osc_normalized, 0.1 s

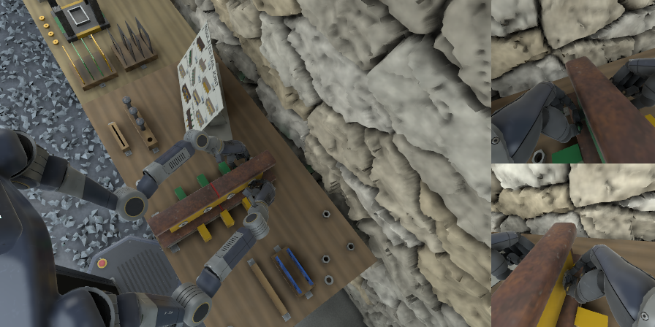R 655 -37 89, -1 70 -71, 100 0 -1, 7, tips 15 32 124, 15 64 125, 7 43 72, -10 40 65, -21 39 58. L 656 51 94, 7 -44 -89, -100 -1 -7, 14, tips 13 -27 124, 15 -67 126, 7 -45 63, -10 -43 56, -22 -42 50. Base. Camera 321 -341 1286, 27 30 -91, 83 -55 7

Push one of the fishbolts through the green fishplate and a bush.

[0.000, 0.000, 0.000, 0.000, 0.000, 0.000, 0.86, 0.000, 0.000, 0.000, 0.000, 0.000, 0.000, 0.000, 0.000, 0.000, 0.000, 0.000, 0.000, 0.000, 0.000, 0.000, -0.001, -0.011, 0.000, 0.007, 0.017, 0.004, 1.00, 0.000, 0.000, 0.000, 0.000, 0.000, 0.000, 0.000, 0.000, 0.000, 0.000, 0.000, 0.000, 0.000, 0.000, 0.000, 0.000, 0.000, 0.000]
